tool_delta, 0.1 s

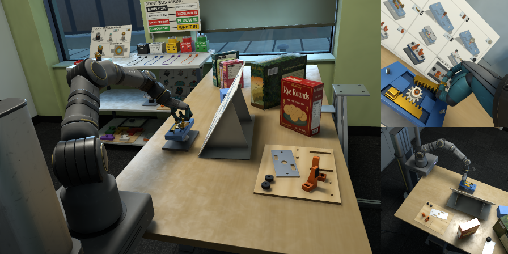R -70 477 1106, 9 99 12, 96 -6 -29, 0, tips 15 29 90, 16 45 92, 5 38 53. Base. Camera 586, -4 41 91, 100 9 0

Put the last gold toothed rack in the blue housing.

R500499500500502501500t502510495i501489492m500500500 B500500500
